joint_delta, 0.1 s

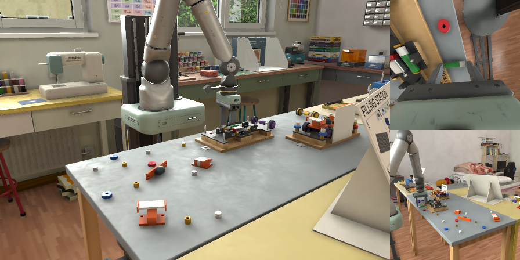R joints 10 23 41 139 -35 27 -19, 332 149 24, 0 0 -100, -98 20 0, 58. Torso joints 465. Camera 1189 -623 373, -77 56 -31, 58 81 0

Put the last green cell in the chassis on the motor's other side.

R501500500500500500499500
